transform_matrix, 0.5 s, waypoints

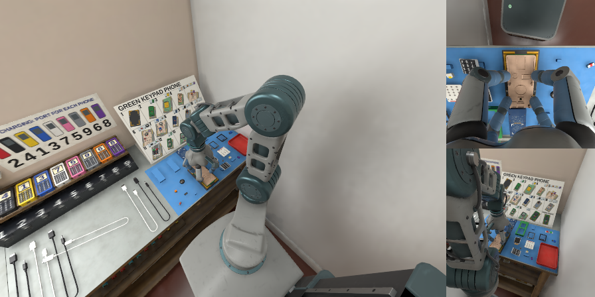R 394 -35 46, 0 0 -100, 58 81 0, 61, tips 0 -40 158, 41 0 158, 0 40 158, -40 0 158. Base. Camera 4 119 666, 54 -37 -76, -57 -82 0
matrix: -0.813 0.583 -0.001 0.394 0.583 0.813 -0.001 -0.035 0.000 -0.002 -1.000 0.046; gripper: 0.061; thumb: 0.000 -0.040 0.158; index: 0.041 0.000 0.158; middle: 0.000 0.040 0.158; ring: -0.040 0.000 0.158
base: 0.000 0.000 0.000

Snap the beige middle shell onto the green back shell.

matrix: -0.813 0.582 -0.001 0.394 0.582 0.813 -0.002 -0.035 0.000 -0.002 -1.000 0.039; gripper: 0.046; thumb: 0.000 -0.036 0.157; index: 0.035 0.000 0.156; middle: 0.000 0.033 0.156; ring: -0.034 0.000 0.156
